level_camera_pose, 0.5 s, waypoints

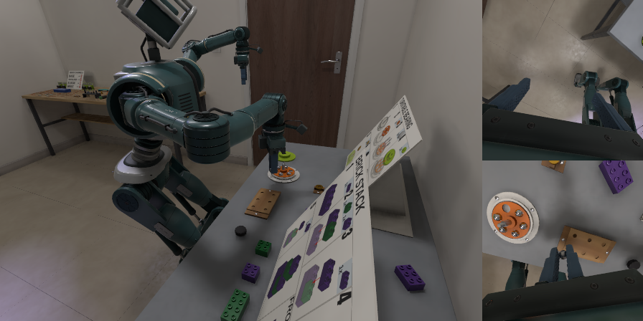R 81 396 705, -1 100 -1, 11 -1 -99, 14. L 4 215 1311, 0 100 0, -7 0 -100, 110. Base. Camera 490, -3 46 89, 100 6 0
R520599426499600499511499401014 L501554578500600500493500400110 B500500500

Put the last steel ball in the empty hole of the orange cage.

R538602449500600500511500401000
